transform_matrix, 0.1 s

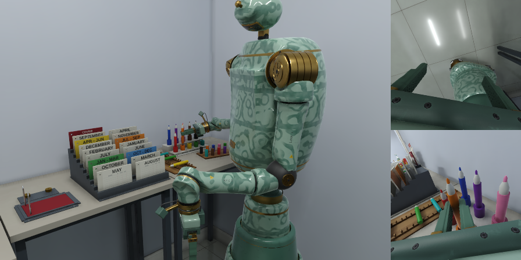R 249 -626 915, 98 1 -21, 1 -100 0, 15. L 355 247 775, 0 0 -100, 0 -100 0, 110. Base. Camera 474 1032 1321, -17 -96 -23, -98 18 -1
right matrix: 0.208 0.012 0.978 0.249 0.001 -1.000 0.012 -0.626 0.978 -0.001 -0.208 0.915; gripper: 0.015
left matrix: 1.000 0.000 0.000 0.355 0.000 -1.000 0.000 0.247 0.000 0.000 -1.000 0.775; gripper: 0.110
base: 0.000 0.000 0.000

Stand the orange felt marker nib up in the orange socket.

right matrix: 0.210 0.013 0.978 0.250 0.001 -1.000 0.013 -0.625 0.978 -0.001 -0.210 0.914; gripper: 0.000
